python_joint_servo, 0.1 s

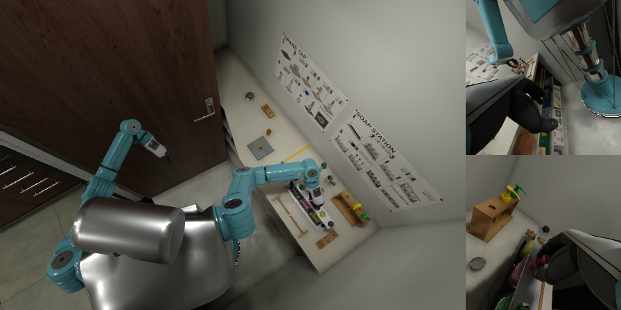R joints 36 10 96 90 -74 -83 75, 47 -622 987, -4 0 -100, -100 -9 4, 21, tips 16 29 124, 24 65 125, 6 64 125. L joints 57 1 -51 52 79 -98 -94, 431 4 1070, -2 -2 -100, 71 71 -3, 45, tips 16 -17 125, 24 -76 126, 6 -77 126. Torso joints 522. Base. Camera -44 -221 2169, 34 -8 -94, -28 -96 -2
right.servo_j([0.630, 0.170, 1.682, 1.563, -1.287, -1.452, 1.312])
right.gripper.move(0.021)
right.move_thumb(0.016, 0.029, 0.124)
right.move_index(0.024, 0.065, 0.125)
right.move_middle(0.006, 0.064, 0.125)
left.servo_j([0.988, 0.018, -0.883, 0.906, 1.379, -1.708, -1.648])
left.gripper.move(0.045)
left.move_thumb(0.016, -0.017, 0.125)
left.move_index(0.024, -0.076, 0.126)
left.move_middle(0.006, -0.077, 0.126)
torso.move(0.522)
base.move(0.000, 0.000, 0.000)

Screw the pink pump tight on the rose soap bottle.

right.gripper.move(0.006)
right.move_thumb(0.016, 0.032, 0.123)
right.move_index(0.024, 0.063, 0.125)
right.move_middle(0.006, 0.063, 0.124)
left.gripper.move(0.044)
left.move_thumb(0.015, -0.017, 0.125)
